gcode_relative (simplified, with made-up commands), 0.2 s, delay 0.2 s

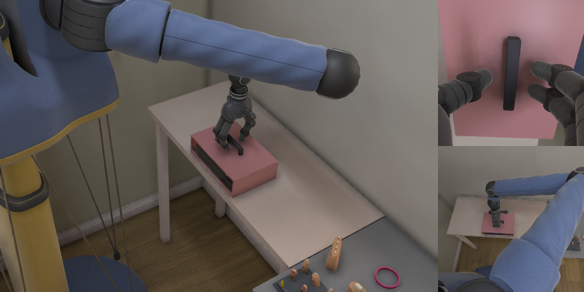R 555 -224 117, -2 0 -100, -99 11 2, 45, tips 0 -34 177, 15 33 178, -15 33 178. Camera -453 -1245 1325, 51 56 -65, 76 -65 4

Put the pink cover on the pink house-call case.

G91 G1 X0.3 Y0.2 Z38.1 A0.0 B0.0 C0.0 S44.8
